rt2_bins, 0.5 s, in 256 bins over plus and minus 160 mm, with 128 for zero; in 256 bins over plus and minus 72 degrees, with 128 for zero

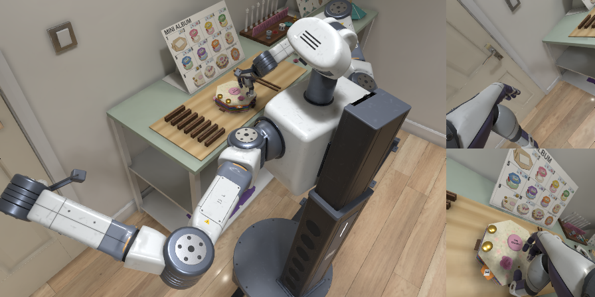R 492 -118 80, 0 0 -100, 98 -18 0, 26, tips 16 18 107, 16 75 108, 7 43 74, -10 41 65, -21 39 59. L 229 704 223, 0 0 -100, -100 0 0, 96, tips 15 12 123, 21 -106 124, 4 -106 125, -13 -107 122, -28 -104 102. Base. Camera -375 632 925, 56 -41 -72, -58 -81 1

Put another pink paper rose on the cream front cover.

0 154 40 143 128 128 124 185 128 128 128 128 128 128 128 128 128 128 127 130 128 128 128 128 128 128 128 128 128 0 128 128 128 128 128 128 128 128 128 128 128 128 128 128 128 128 128 128
